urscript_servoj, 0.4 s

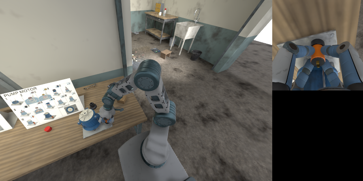R joints 44 -95 19 122 -9 23 -65, 392 222 60, 6 29 -95, -51 83 22, 26, tips 0 -22 157, 23 0 157, 0 23 157, -22 0 157. Torso joints 583. Base. Camera 13 132 733, 62 -27 -74, -39 -92 0
servoj([0.7701, -1.6612, 0.3337, 2.1326, -0.1490, 0.4003, -1.1295])
rq_move(214)
set_thumb([0.000, -0.022, 0.157])
set_index([0.023, 0.000, 0.157])
set_middle([0.000, 0.023, 0.157])
set_ring([-0.022, 0.000, 0.157])
set_torso([0.583])
set_base([0.000, 0.000, 0.0000])

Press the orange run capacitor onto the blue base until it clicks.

servoj([0.7672, -1.6577, 0.3589, 2.1363, -0.1476, 0.3734, -1.1338])
rq_move(237)
set_thumb([0.000, 0.000, 0.145])
set_index([-0.011, 0.000, 0.135])
set_middle([0.000, -0.012, 0.135])
set_ring([0.011, 0.000, 0.136])
set_base([0.000, 0.000, -0.0001])
